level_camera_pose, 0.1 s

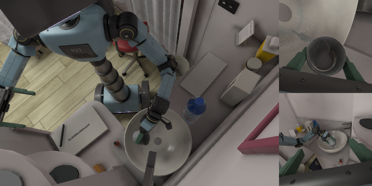R -478 584 159, 95 30 -11, -11 -1 -99, 110. L -96 925 90, -46 66 -60, -39 -75 -53, 77. Camera 1134, -11 94 33, 99 12 0
R380646290595530489489499401110 L476731272454566440461425447077

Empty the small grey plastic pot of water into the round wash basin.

L476731273451560436476421444074
